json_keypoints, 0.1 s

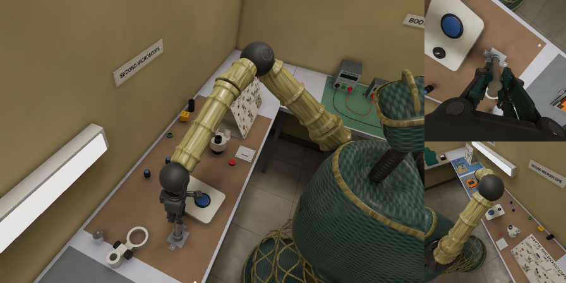R 627 196 186, 1 0 -100, -12 99 -1, 22. Base. Camera 445 590 1020, 14 -68 -72, -96 -28 7
{"arm": {"points": [626.8, 197.0, 306.2, 630.0, 175.6, 186.3, 624.9, 217.3, 186.1]}, "base": [0.0, 0.0, 0.000]}

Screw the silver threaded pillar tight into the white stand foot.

{"arm": {"points": [626.4, 196.9, 311.5, 629.0, 180.1, 191.6, 625.1, 212.5, 191.4]}}
